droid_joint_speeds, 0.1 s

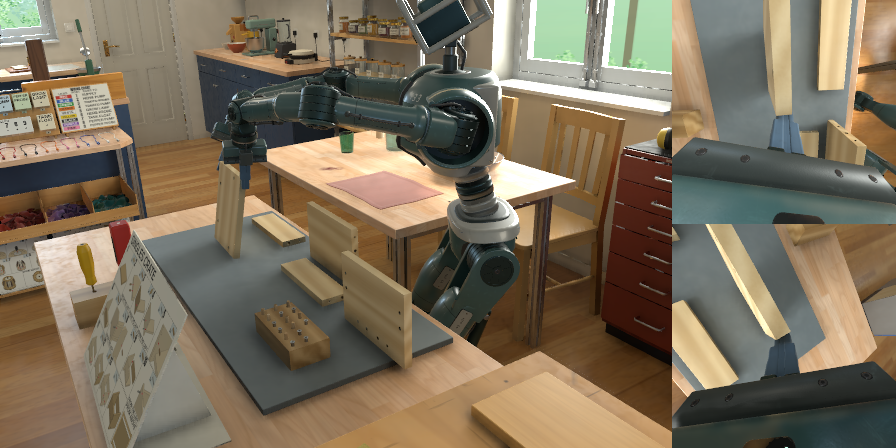R joints 96 27 -101 57 -64 55 -86, 675 -132 239, 33 45 -83, 86 21 46, 0. L joints 106 14 -111 68 -67 68 -25, 576 30 237, 11 -19 -98, -96 -27 -6, 0. Torso joints 410. Base. Camera 256 1607 737, 5 -93 -37, -100 -3 -5

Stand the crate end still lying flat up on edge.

[0.00, 0.00, 0.05, -0.13, 0.04, 0.10, -0.12, 1.00, -0.01, -0.17, 0.05, -0.24, 0.04, 0.09, -0.06, 1.00, 0.000, 0.000, 0.000, 0.00]
